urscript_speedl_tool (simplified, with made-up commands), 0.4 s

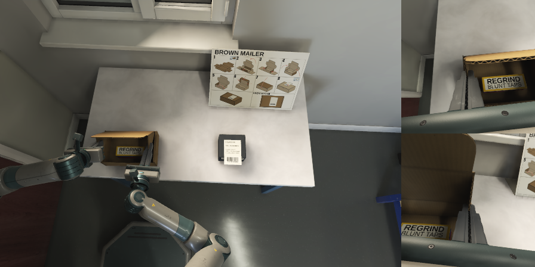R -213 1041 307, 6 40 92, 100 3 -8, 2. L -421 1022 314, 0 83 56, 100 -2 4, 2. Base. Camera 1969, 0 94 33, 100 0 0

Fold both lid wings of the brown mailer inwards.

right: speedl(in_tool([-0.060, 0.004, -0.003, 0.04, 0.58, 0.03]), a=5)
right: rq_move(255)
left: speedl(in_tool([-0.062, -0.003, 0.022, -0.04, 0.58, -0.02]), a=5)
left: rq_move(255)
set_base([0.000, 0.000, 0.000])
